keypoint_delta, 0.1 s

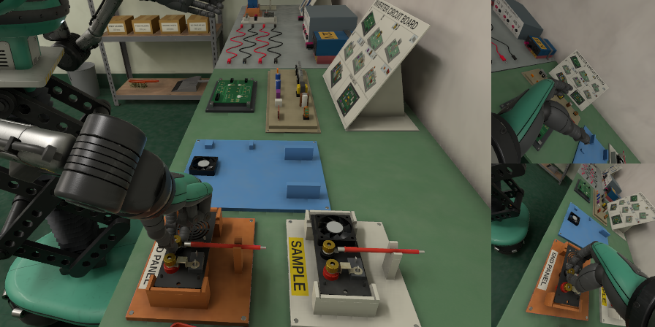R -107 343 329, 0 100 0, 24 0 97, 6, tips 14 37 123, 24 56 125, 6 58 125, -10 43 56, -22 42 51. L -114 131 941, 64 21 -74, -73 -13 -67, 96, tips 15 12 123, 21 -106 124, 4 -106 125, -13 -107 122, -28 -104 102. Camera 399, -1 56 83, 100 3 0

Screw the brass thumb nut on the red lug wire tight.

R501500500502501506496501495t505507499i499496499m500495498r500501499l500500500 L500500500
